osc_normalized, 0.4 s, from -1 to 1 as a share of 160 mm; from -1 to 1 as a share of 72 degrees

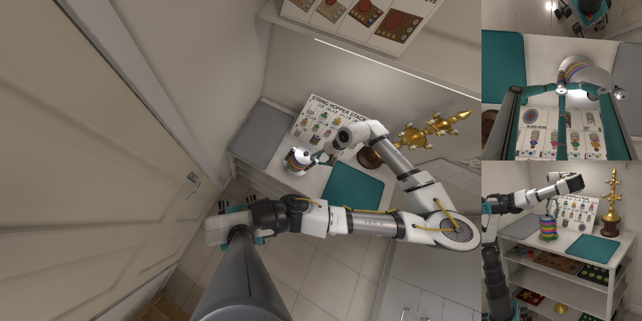R 263 -476 197, 0 0 -100, 92 40 0, 20, tips 0 -17 199, 15 8 199, -13 8 199. Base. Camera 44 -20 1023, 33 -5 -94, -17 -99 -1

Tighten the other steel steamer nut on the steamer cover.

[0.000, 0.000, -0.006, 0.000, 0.000, 0.000, 0.75, 0.000, -0.080, 0.020, 0.113, 0.057, 0.039, -0.096, 0.082, 0.044, 0.000, 0.000, 0.000]
